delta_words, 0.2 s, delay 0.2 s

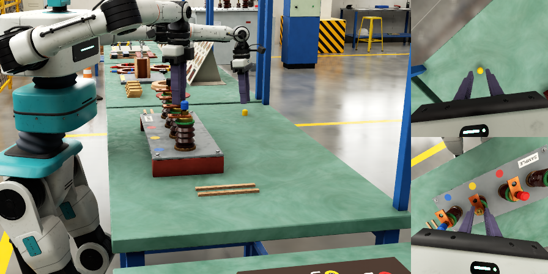R -79 355 1598, 0 100 0, 37 0 93, 28. L 160 468 2101, 9 100 -3, -33 0 -94, 37. Base. Camera 532, 0 28 96, 100 0 0

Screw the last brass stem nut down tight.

R left 1 away 1 ccw 53 L right 0 B500500500
